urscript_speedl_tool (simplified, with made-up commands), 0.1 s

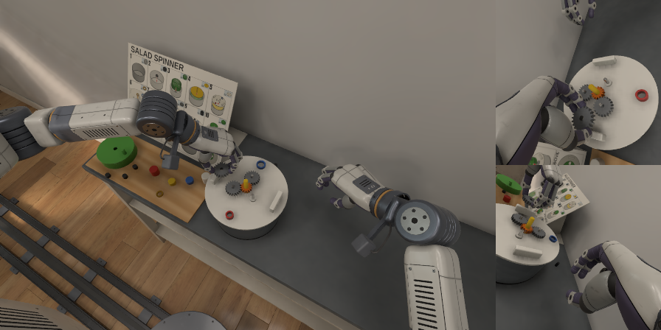R 177 555 289, -18 94 30, -48 -34 81, 27, tips 15 26 124, 24 68 126, 6 68 125, -9 40 66, -21 39 60. L -79 566 369, 0 100 -1, -99 0 -16, 32, tips 15 -22 124, 24 -68 126, 6 -69 125, -10 -43 56, -22 -42 51. Base. Camera 753, -2 83 55, 100 2 0

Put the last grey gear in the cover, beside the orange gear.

right: speedl(in_tool([0.000, 0.000, 0.000, 0.00, 0.00, 0.00]), a=5)
right: rq_move(185)
right: set_thumb([0.000, 0.000, 0.000])
right: set_index([0.000, 0.000, 0.000])
right: set_middle([0.000, 0.000, 0.000])
right: set_ring([0.000, 0.000, 0.000])
right: set_little([0.000, 0.000, 0.000])
left: speedl(in_tool([0.148, -0.172, -0.052, 0.01, 0.05, 0.28]), a=5)
left: rq_move(212)
left: set_thumb([0.000, 0.000, 0.000])
left: set_index([0.000, 0.000, 0.000])
left: set_middle([0.000, 0.000, 0.000])
left: set_ring([0.000, 0.000, 0.000])
left: set_little([0.000, 0.000, 0.000])
set_base([0.000, 0.000, 0.00])
